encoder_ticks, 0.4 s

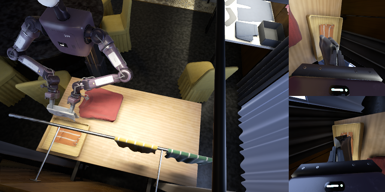R joints 36 42 -82 115 25 -72 -29, 497 -87 1057, 74 -2 -67, -67 0 -74, 4. L joints 48 48 -90 117 0 -59 0, 498 69 1058, 73 -18 -66, 67 0 74, 3. Torso joints 940. Base. Camera 850 658 2265, -45 -6 -89, -21 98 4
2453,2525,1110,3358,2330,1233,1716,4,2596,2593,1022,3376,2052,1382,2044,3,940,0,0,2048

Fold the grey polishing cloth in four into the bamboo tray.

2418,2472,1198,3272,2253,1276,1721,0,2596,2570,1054,3296,2017,1437,2055,0,940,0,0,2048
